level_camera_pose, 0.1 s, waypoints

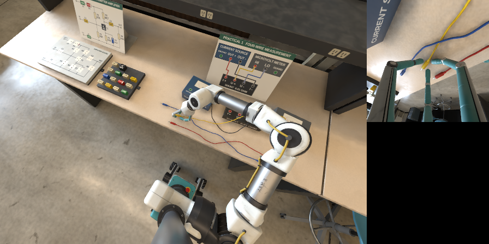R -31 831 363, -35 93 12, -25 3 -97, 26, tips 0 -20 200, 15 9 199, -18 10 199. Base. Camera 848, 0 93 36, 100 0 0
R492708341465593512475503403026t500500500i500500500m500500500 B500500500

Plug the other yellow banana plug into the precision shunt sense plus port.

R492709341465593513475504403018t500505500i497498501m504498500
